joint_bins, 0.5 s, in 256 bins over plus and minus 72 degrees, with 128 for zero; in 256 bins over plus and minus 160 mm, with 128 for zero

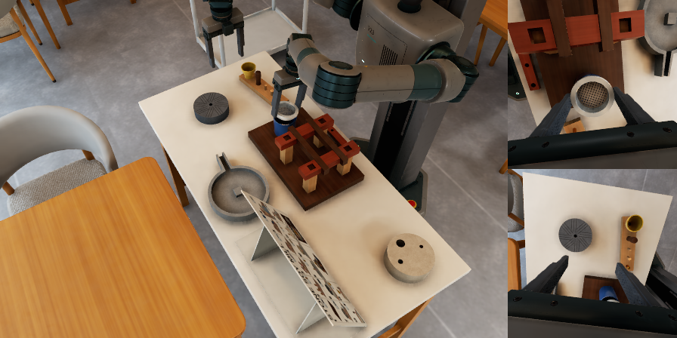R joints 109 57 -91 113 -75 99 -32, 528 -320 257, 0 0 -100, -100 0 0, 100. L joints 111 -1 -105 119 -87 72 28, 421 -99 136, 17 0 -98, 98 0 17, 87. Torso joints 613. Base. Camera 1015 804 1258, -27 -53 -81, -87 49 -4

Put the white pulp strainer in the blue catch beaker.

128 128 128 128 128 128 128 200 128 128 128 128 128 128 128 153 128 128 128 128
